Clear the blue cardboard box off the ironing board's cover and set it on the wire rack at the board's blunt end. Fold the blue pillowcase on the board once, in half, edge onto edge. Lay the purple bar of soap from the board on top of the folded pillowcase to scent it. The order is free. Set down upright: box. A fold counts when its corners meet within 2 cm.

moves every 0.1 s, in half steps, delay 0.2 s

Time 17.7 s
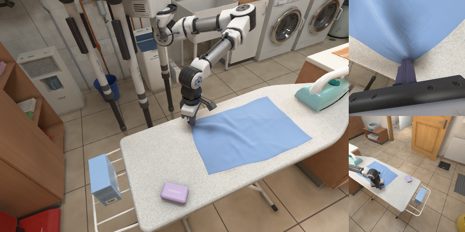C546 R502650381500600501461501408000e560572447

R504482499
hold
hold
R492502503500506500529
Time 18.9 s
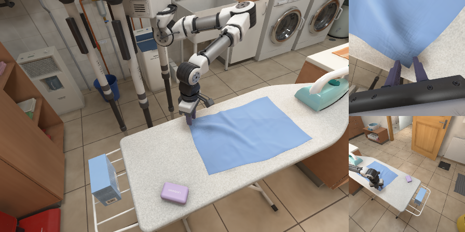C546 R500647383500600500455500411029e560570448

hold
R500502500
R500506500
R500512500
R500512500
R500512500
R500512500
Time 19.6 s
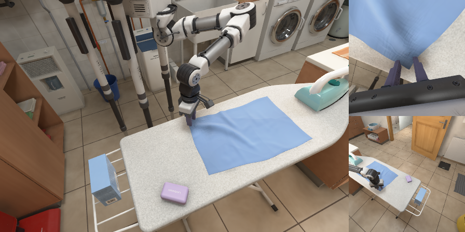C546 R500649383500600501455501410029e560570448

R500512500
R500512500
R500500500
hold
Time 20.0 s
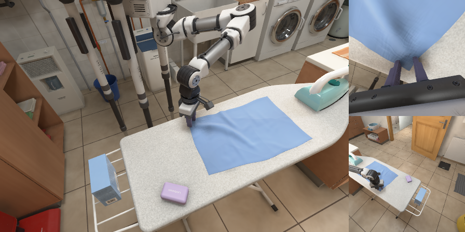C546 R500650383500600500455500411029e560572447

hold
hold
hold
hold
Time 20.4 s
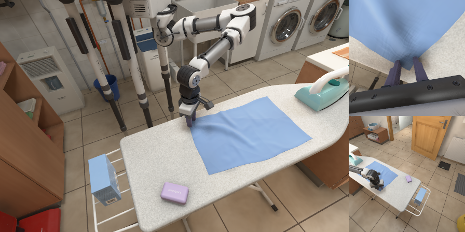C546 R500650383500600500455500411029e560572447

R500504500
R500508500500500500492
R502508499
R502508499500500500490
R503508498
R504508499500500500490
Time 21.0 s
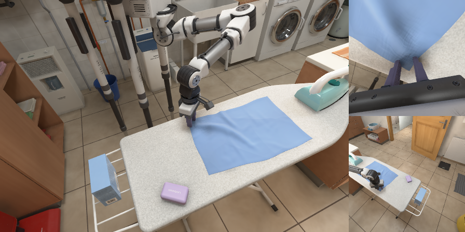C546 R500650383500600500455500411029e560572447

R504508499500500500490
R504508499500500500493
R506508498502500499495
hold
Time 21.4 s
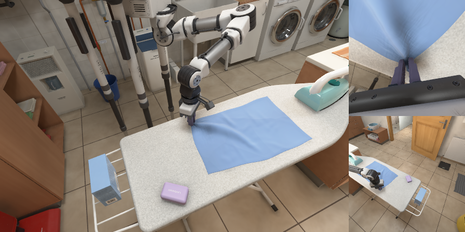C546 R501650382500600500455500411007e561572448

R506508498
hold
R507508500
hold
hold
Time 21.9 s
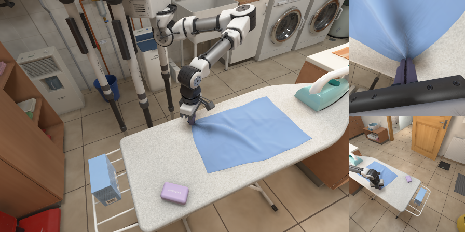C546 R501650382500600500455500411002e561572448

hold
R514492495500498500500
R525474490500494500500
R540462483499490498500
R554460478499490498500e501478519
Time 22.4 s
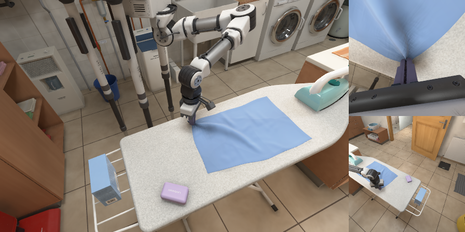C546 R502650382500600500455500410002e561572448

R566472475500490500500
R573486474500492500500
R576498475500492500500
R576502475500492500500e504506509
